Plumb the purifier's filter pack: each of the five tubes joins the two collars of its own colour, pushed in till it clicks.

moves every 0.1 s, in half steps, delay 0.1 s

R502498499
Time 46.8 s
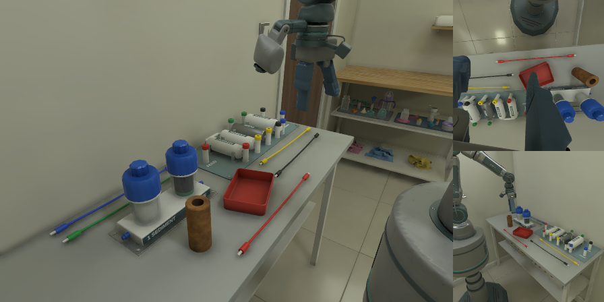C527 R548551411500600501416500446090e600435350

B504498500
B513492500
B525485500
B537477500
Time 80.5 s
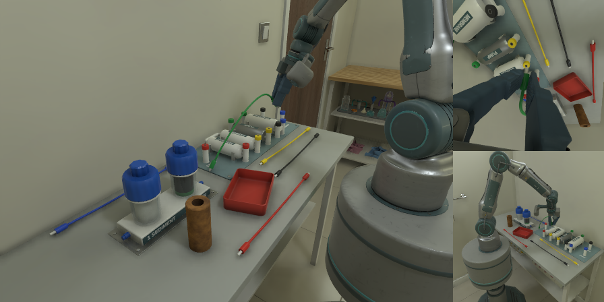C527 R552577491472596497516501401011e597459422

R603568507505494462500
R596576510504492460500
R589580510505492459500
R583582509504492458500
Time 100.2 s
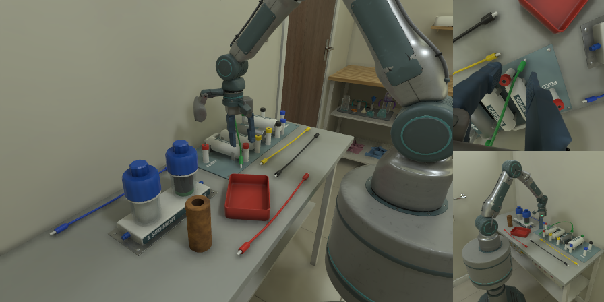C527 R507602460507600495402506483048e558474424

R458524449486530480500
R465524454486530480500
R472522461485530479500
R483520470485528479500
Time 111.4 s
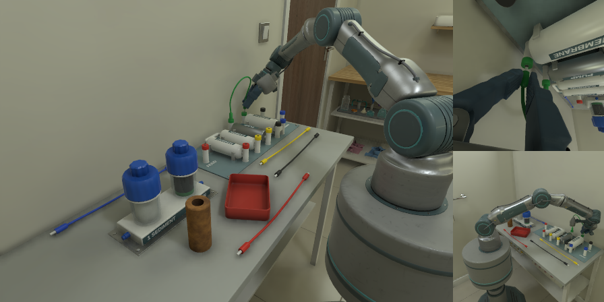C527 R523597554441580487513493401012e585511477

R498510497
R499512496
R499512496
hold
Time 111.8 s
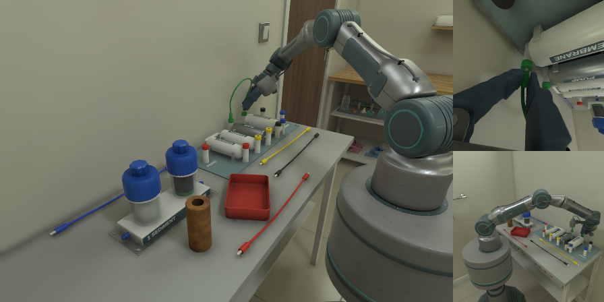C527 R523599554441580487513494401011e585511477

R499508496
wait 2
R499514496498500497500
R498520497
R497526495499500496500
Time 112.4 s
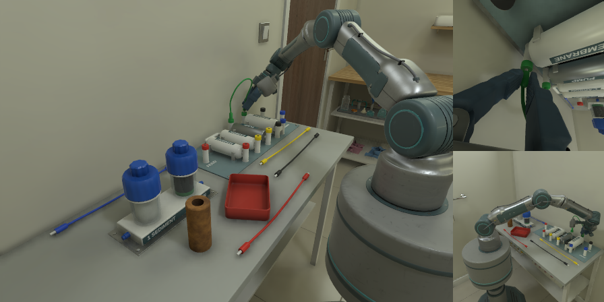C527 R523600554441580487513493401011e585513478

R495528496
R494534495499502496500
R494538495
R494538495497500495500
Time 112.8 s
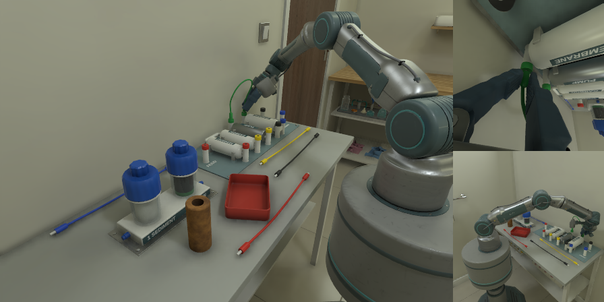C527 R523600554442580488512494401012e584513478

hold
hold
hold
hold
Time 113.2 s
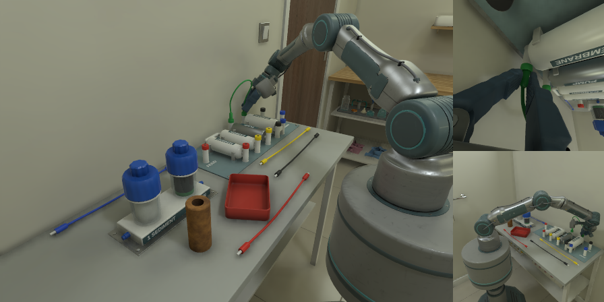C527 R522601554442580487513493401012e584514478

R499520496499500498500
R499510496500500500500
R500500497
R502492496498502501500
hold
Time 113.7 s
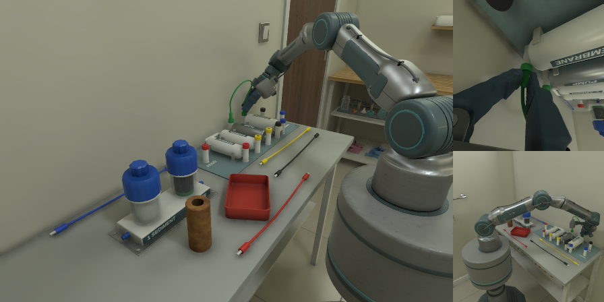C527 R522601554442580487513493401012e584513478

R502490496501500502500
hold
hold
R502490499500500500512
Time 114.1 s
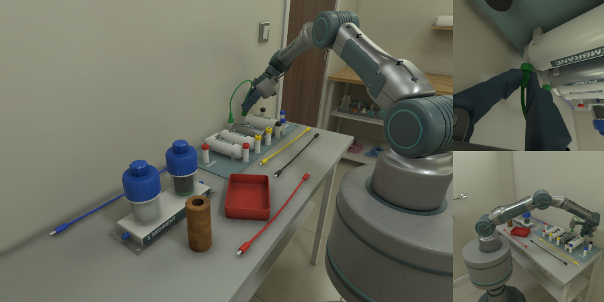C527 R522601554441580487513494401012e585512478

hold
hold
hold
R502498499
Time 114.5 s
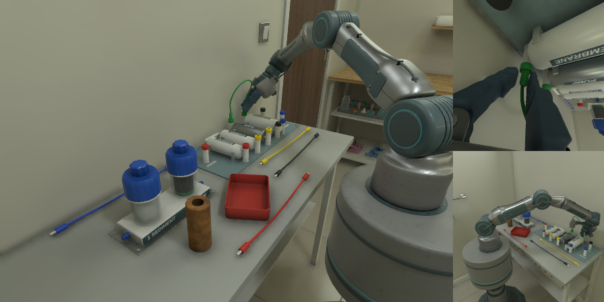C527 R523600554441580487513494401024e585512478

R506498498
R515496497
R530490498503500498500
R543486499507498493520
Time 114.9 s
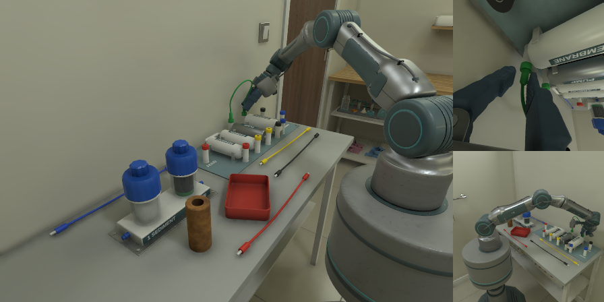C527 R524600554441580487513494401024e586510477

R552482497513494483500
R553486494518492477500
R551488486522490472500
R554494479522488469500
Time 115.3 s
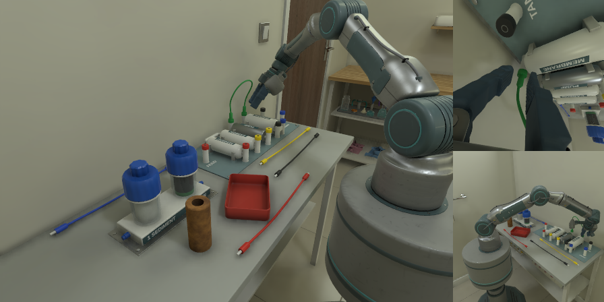C527 R535597554451587493517502401045e588501473

R557496474521488468500
R562498473521486468500
R562496470521486468500
R562498470523484466500
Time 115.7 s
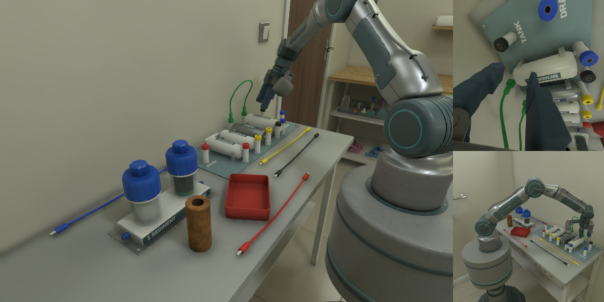C527 R547597549470595504527512405044e588489464

R563498472521484468500
R566498472520484466500
R566498472518484467500
R565498473518482467500
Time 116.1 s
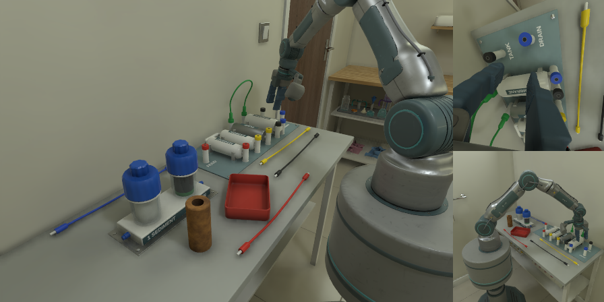C527 R560597544491598517541519411044e589481456

R565498473516482467500
R565498473514482465500
R562500473514482465500
R562500473514482465500
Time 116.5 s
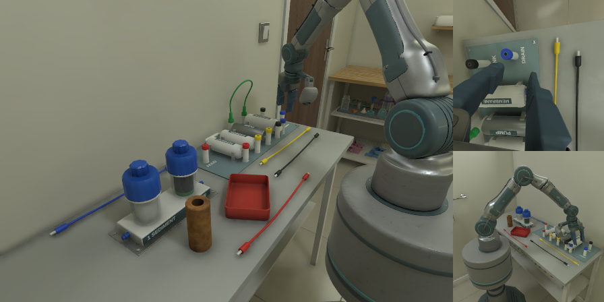C527 R573597539510596528556518419044e590475450

R562500473513484463500
R561500476513484463500
R559500475513484463500
R559498472513484463500
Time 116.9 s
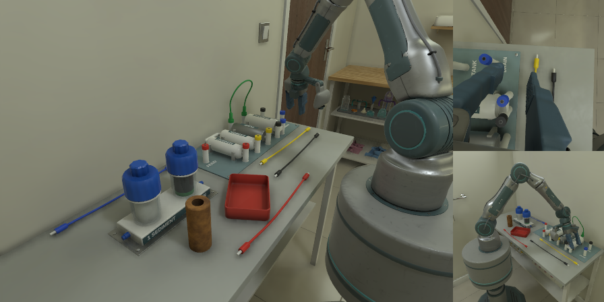C527 R585598534528588539569510428044e589473446

R559498472513486463500
R557498474515486462500
R554500476515488462500
R550500477515488462500
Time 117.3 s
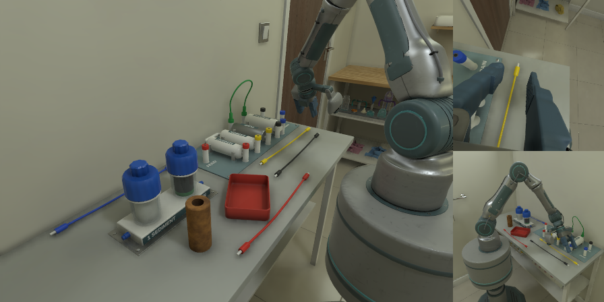C527 R597598529543575551577498436044e588473446

R542502480515488462500
R536504482516490464500
R526510489517490466500
R517512493517492468500
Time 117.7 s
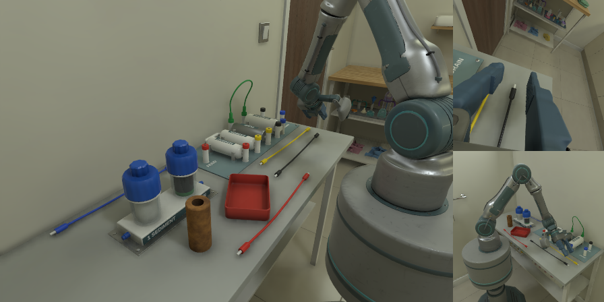C527 R605599526555556561580485441044e583478451

R509512496514494475500
R505508497510496483500
hold
hold
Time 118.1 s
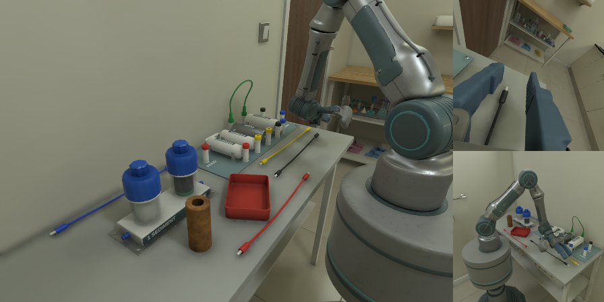C527 R607602525560542568579478443044e579485456

hold
R494508499499500498479
R488520501
R480538502
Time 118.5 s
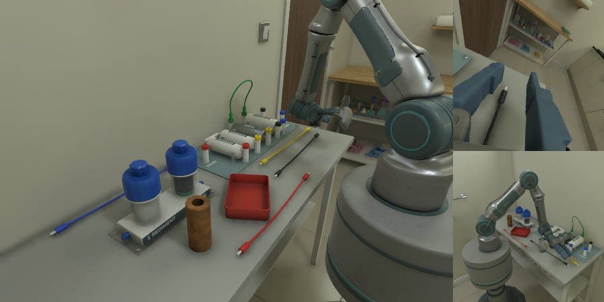C527 R606603525560541568579477443044e577486457

R477546502
R478542501
R484530499
R492514499
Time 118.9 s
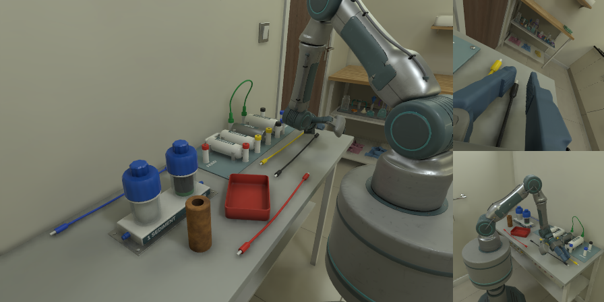C527 R602611526561541568579477443023e572494462

hold
hold
hold
hold
hold
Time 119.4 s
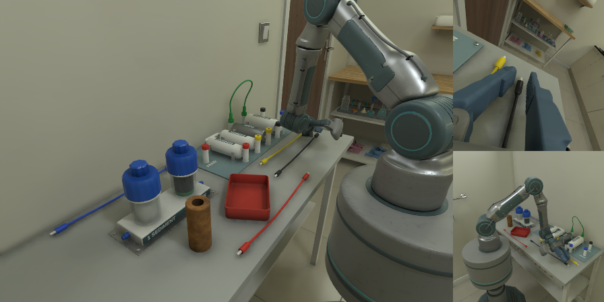C527 R601613526561541568579477443023e572495462

R502498499
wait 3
R502504496
R504512495502498499500
R505522497
R505526497
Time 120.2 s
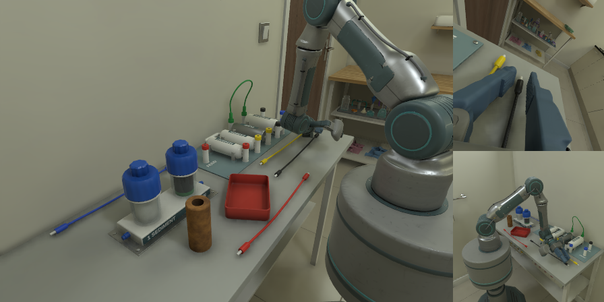C527 R602615526560541569580477444023e572497464

R500520497
R500512497
R500512497498500501477
hold
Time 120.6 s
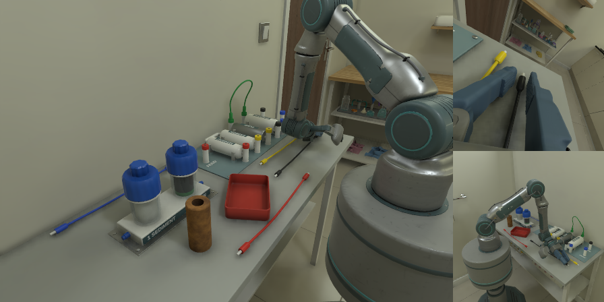C527 R602617526560540569580479444022e571499465

hold
hold
hold
hold
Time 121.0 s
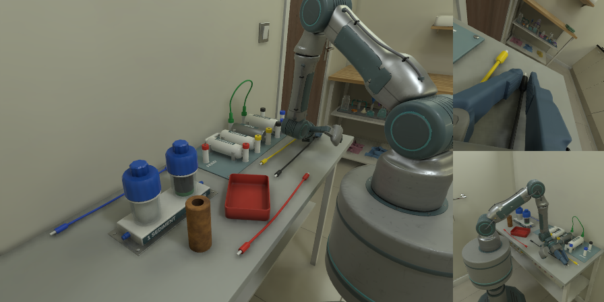C527 R601618527560540569580479444012e571500465

hold
hold
R503494490491500501500
R501480487487500507500
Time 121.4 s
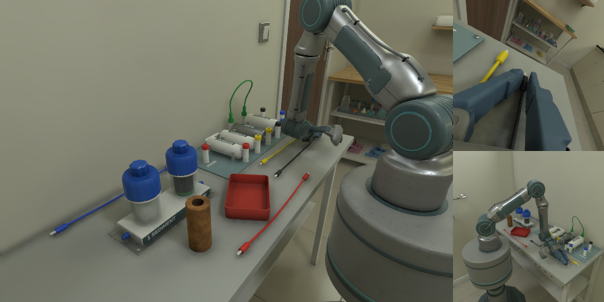C527 R602618526560541569580479444011e571499465

R493456483483500514500
R486440480479500522500
R481436477477502529500
R478440476476504532500
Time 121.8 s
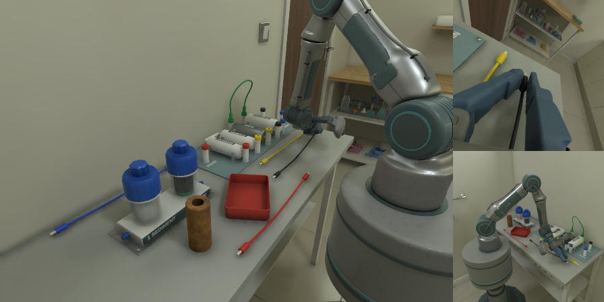C527 R600610523554555563582480447011e579482453

R476446480480506534500
R474450484481508536500
R472456488485508538500
R471462491486508539500
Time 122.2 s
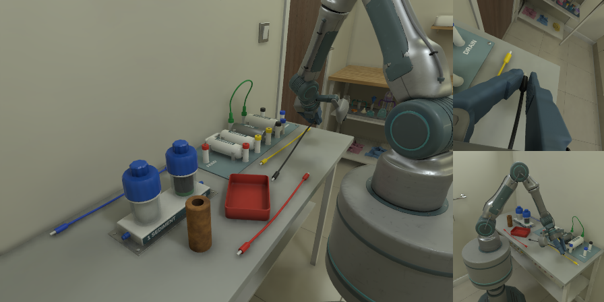C527 R595599519541575552583492445011e588469440

R472468495488510538500
R472472503491512539500
R471476508492514537500
R473480510494514539500
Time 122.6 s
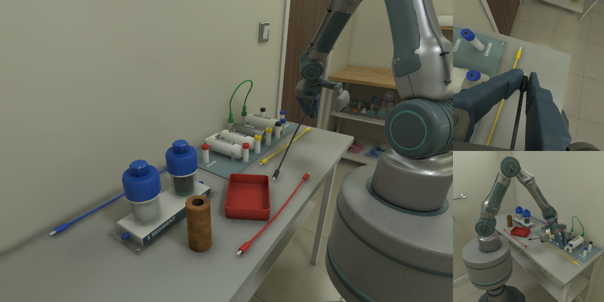C527 R589593519523587544579510439011e595464434

R472482513495514538500
R474486516495514538500
R472486520495514538500
R474488521494514539500
